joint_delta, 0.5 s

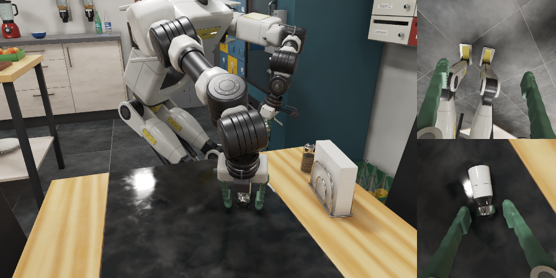R joints -46 142 11 31 -11 88 23, 647 -600 785, -18 44 -88, 92 39 0, 56. L joints 117 -7 -97 76 -84 9 173, 458 -53 693, -29 0 -96, 0 -100 1, 124. Torso joints 278. Camera 921 -1183 1222, -49 78 -40, 85 52 -3

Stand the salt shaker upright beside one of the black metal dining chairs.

R502498501504497496502450
